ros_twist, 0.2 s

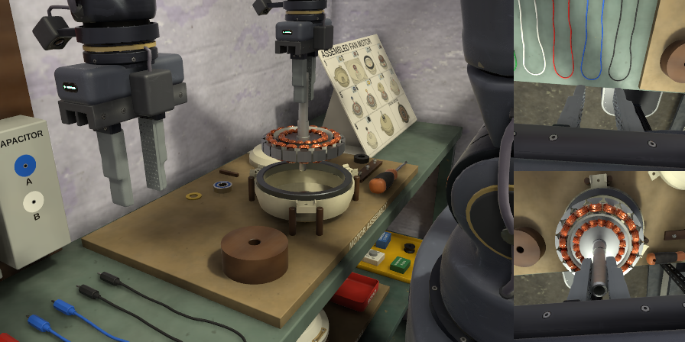R 434 -114 237, 1 1 -100, 0 -100 -1, 16. L 394 298 231, 0 0 -100, 0 -100 0, 34. Base. Camera 60 577 405, 53 -77 -37, -83 -56 -3

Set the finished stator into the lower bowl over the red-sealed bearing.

right_twist: {linear: {x: 0.007, y: -0.031, z: -0.074}, angular: {x: 0.00, y: 0.00, z: 0.00}}
right_gripper: {position: 0.000}
left_twist: {linear: {x: 0.001, y: -0.002, z: -0.002}, angular: {x: 0.00, y: 0.00, z: 0.00}}
left_gripper: {position: 0.034}
cmd_vel: {linear: {x: 0.000, y: 0.000}, angular: {z: 0.00}}
